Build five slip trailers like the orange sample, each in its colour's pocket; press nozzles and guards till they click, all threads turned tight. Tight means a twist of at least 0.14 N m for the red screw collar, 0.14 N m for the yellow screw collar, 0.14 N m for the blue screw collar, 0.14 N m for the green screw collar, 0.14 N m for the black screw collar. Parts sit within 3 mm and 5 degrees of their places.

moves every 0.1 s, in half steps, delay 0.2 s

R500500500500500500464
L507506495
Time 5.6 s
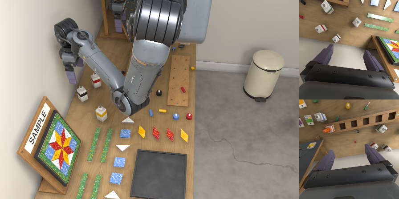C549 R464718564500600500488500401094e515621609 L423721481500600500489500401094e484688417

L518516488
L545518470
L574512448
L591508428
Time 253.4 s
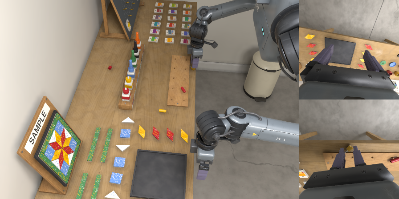C549 R558775556500600500507500400028e629678558 L542733382500600500489500401094e630686372

R488498495503546545500
R492496502509572543500
R498496507512590534500
R500498508512586522500
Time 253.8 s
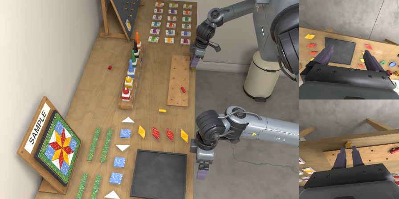C549 R556774555477597503489500401022e643674553 L542733382500600500489500401094e630686372

R501500506510570514500
R501502506506550509500
R503504503503530503500
R500504502502514500500
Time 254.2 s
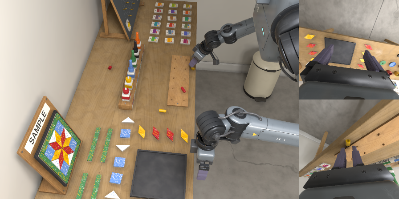C549 R556773557469591528434500425022e651678534 L542733382500600500489500401094e630686372

R500502500500504500500
hold
hold
R500512500
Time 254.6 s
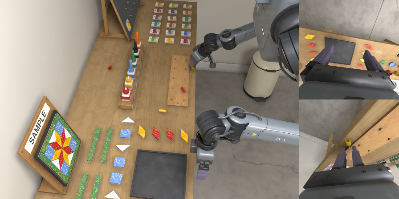C549 R556774557472590533424500435022e650680531 L542733382500600500489500401094e630686372

R500524500502500500500
R500526498
R498524499
R500518500
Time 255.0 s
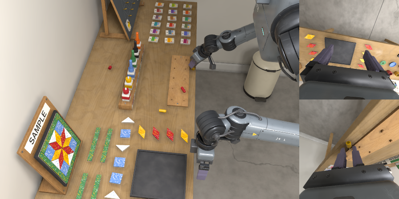C549 R556777557472590533424500435022e649681530 L542733382500600500489500401094e630686372

R500510500
R500504500
hold
hold
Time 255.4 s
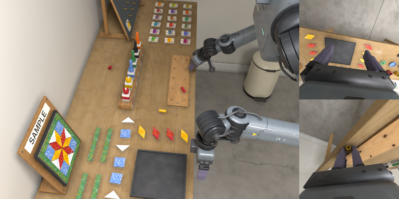C549 R556781557472590534424501435021e647683530 L542733382500600500489500401094e630686372

R500504500500500500478
hold
hold
hold
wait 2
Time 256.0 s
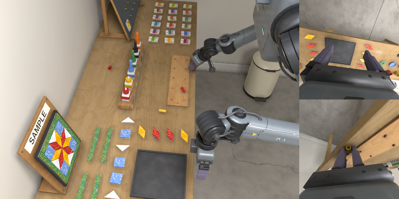C549 R556781557471590533424500435019e647683530 L542733382500600500489500401094e630686372

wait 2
R498490500
R498472500e511490510
R480464493e500496510
R445468476e472516503
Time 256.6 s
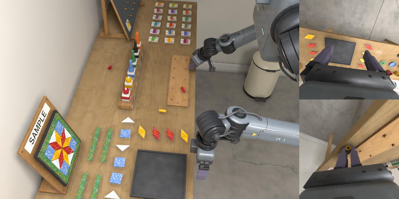C549 R556779557472590534424500435014e647682530 L542733382500600500489500401094e630686372

R410478462e442534500
R396490455e419542499
R394500456e409542498
R394504456e404538493
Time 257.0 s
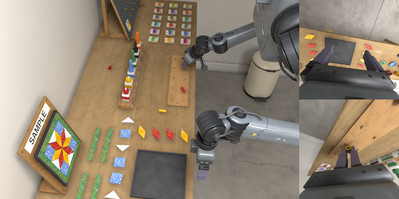C549 R542773551472590534424500435014e642685531 L542733382500600500489500401094e630686372

R406508459e409530489
R421516464e420522485
R447522476e443514485
R477524489498500500500
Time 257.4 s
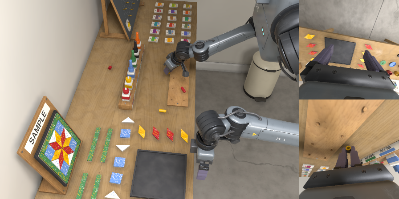C549 R520775541472590534424501435014e621694529 L542733382500600500489500401094e630686372

R498520499
hold
hold
R500500500
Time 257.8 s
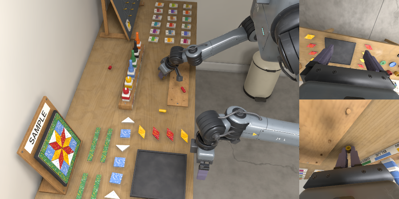C549 R515779539472590533424500435014e613696527 L542733382500600500489500401094e630686372

hold
R500502500
R500506500
R500510500
R500508500
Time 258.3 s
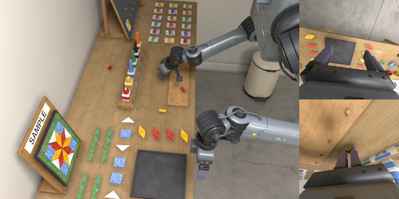C549 R515779539472590533424500435014e613696526 L542733382500600500489500401094e630686372

hold
hold
R500500502500500500518
hold
hold
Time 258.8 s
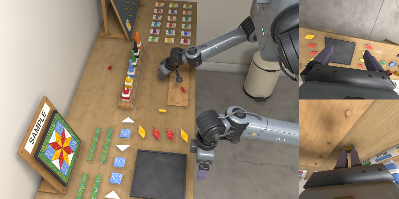C549 R515781539472590533424500435014e612696526 L542733382500600500489500401094e630686372

hold
R500498500
R500486500
R498472500497500497500
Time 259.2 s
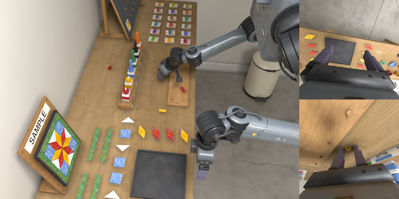C549 R515781539472590533424500435032e612696526 L542733382500600500489500401094e630686372

R497470503485500487500
R493474506471500476500
R495484505463500468500
R499496504458502463500
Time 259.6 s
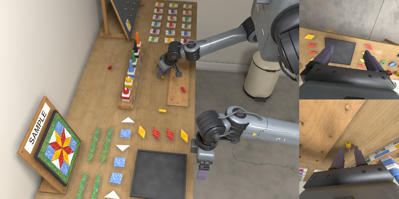C549 R514775540478594525424500435032e613696525 L542733382500600500489500401094e630686372

R502502500458502463500
R503502495461500468500
R503502495471500476500
R503504495484500485500
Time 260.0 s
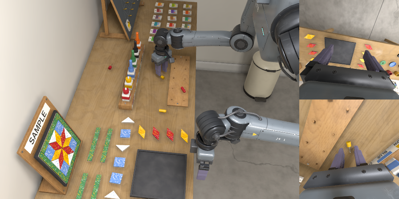C549 R514774540505600495424500436032e596698512 L542733382500600500489500401094e630686372

hold
hold
R499500502500500500500
hold
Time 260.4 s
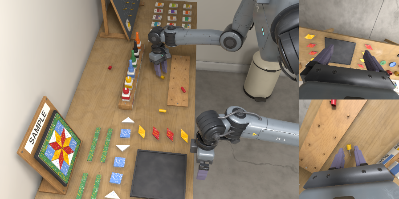C549 R515775539514598484424500435032e586697511 L542733382500600500489500401094e630686372

hold
R500514500500502502500
R500526500
R502526501500502500500
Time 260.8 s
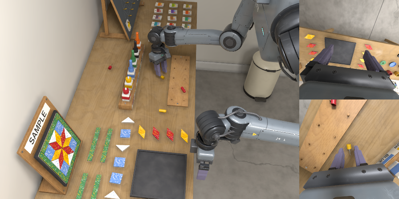C549 R514775539514598484424500435032e586697511 L542733382500600500489500401094e630686372

R500522502
R500518500
R500512498
R500504500
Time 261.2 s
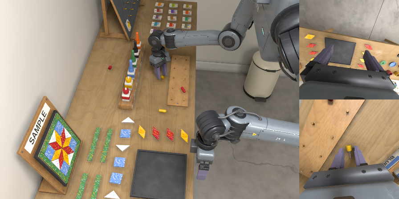C549 R515781540513598484423500436032e584696512 L542733382500600500489500401094e630686372

hold
hold
hold
R500500500500500500467
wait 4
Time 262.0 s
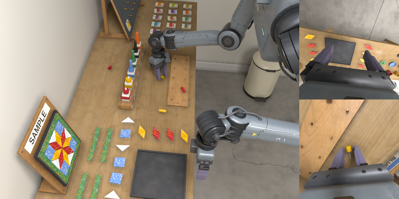C549 R515782540513598484423500436032e584696512 L542733382500600500489500401094e630686372

hold
hold
hold
R500490500
R502472500
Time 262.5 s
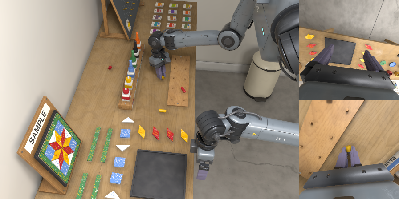C549 R514782540513598484423500436014e584696512 L542733382500600500489500401094e630686372

R502446500502496500500
R500418500502490501500
R492406502511474512500
R482410502526450529500
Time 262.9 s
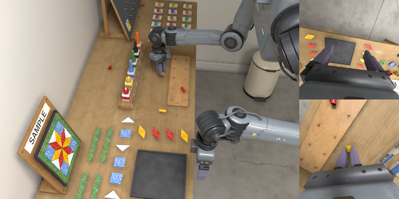C549 R515773540513598485424500435014e586697511 L542733382500600500489500401094e630686372

R468432494534438545500
R447460478535438559500
R431478463531442569500
R425488455524450572500
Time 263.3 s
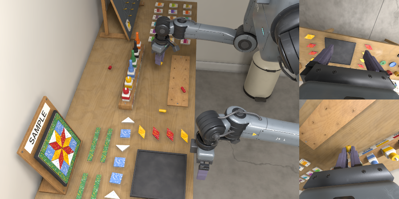C549 R509755539488599506453500412014e600698511 L542733382500600500489500401094e630686372

R421490447517462576500e554482559
R421488445513476577500
R423488447510488576500
R426488452509496572500
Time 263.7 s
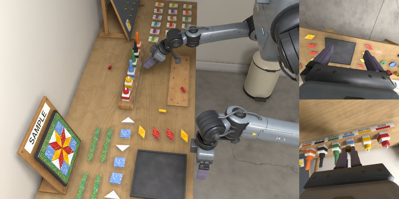C549 R492752528436576509485499401014e616695527 L542733382500600500489500401094e630686372

R433488455509498564500
R444492458509500553500
R462500470505500538500
R479508482503500520500
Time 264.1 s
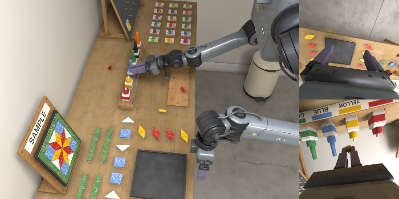C549 R477750518407534510489500401014e613697521 L542733382500600500489500401094e630686372

R490510494502500508500
hold
R500502500
hold
